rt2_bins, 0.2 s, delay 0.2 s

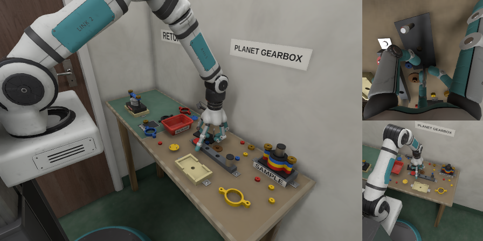R 609 -47 13, -1 0 -100, 56 -83 0, 26, tips 0 -21 132, 113 -37 129, 12 17 132, -12 17 132, -111 -36 131. Base. Camera 106 -549 511, 49 72 -50, 82 -57 -2

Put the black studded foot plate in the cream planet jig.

0 128 128 128 128 128 128 238 128 131 128 128 128 128 126 126 128 130 126 128 128 128 128 128 128 128
